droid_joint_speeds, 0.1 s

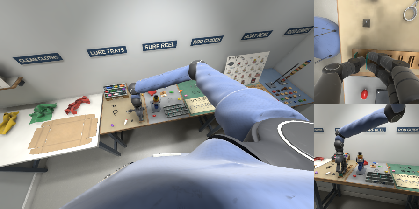R joints 67 20 -103 98 -73 -24 171, 607 9 38, -1 0 -100, 100 -7 -1, 3, tips 0 -13 176, 15 12 178, -15 12 178. Torso joints 916. Head -15 56. Camera 126 -23 937, 53 -14 -83, -26 -97 0

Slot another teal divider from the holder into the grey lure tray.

[0.07, 0.01, 0.00, 0.10, -0.05, 0.04, 0.09, 1.00, 0.000, 0.010, 0.000, 0.000, -0.010, 0.000, 0.000, 0.025, -0.008, -0.003, 0.00, 0.00]
